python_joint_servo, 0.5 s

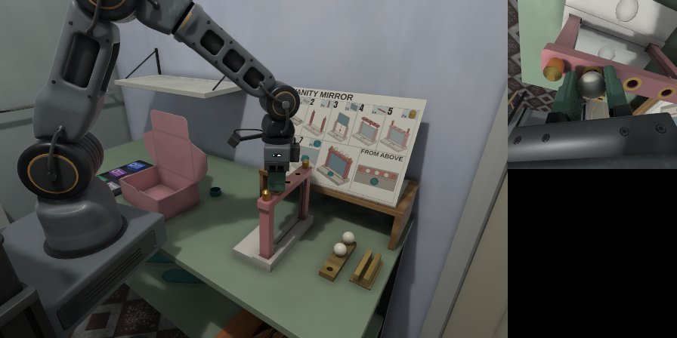R joints 54 20 111 0 50 18, 304 -339 212, 0 0 -100, 96 29 0, 29. Torso joints 525. Base. Camera -261 -525 523, 83 36 -42, 39 -92 -1
arm.servo_j([0.949, 0.342, 1.937, 0.004, 0.866, 0.320])
arm.gripper.move(0.029)
torso.move(0.525)
base.move(0.000, 0.000, 0.000)

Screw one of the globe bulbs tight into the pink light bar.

arm.servo_j([0.950, 0.342, 1.937, 0.004, 0.865, 0.541])
arm.gripper.move(0.027)
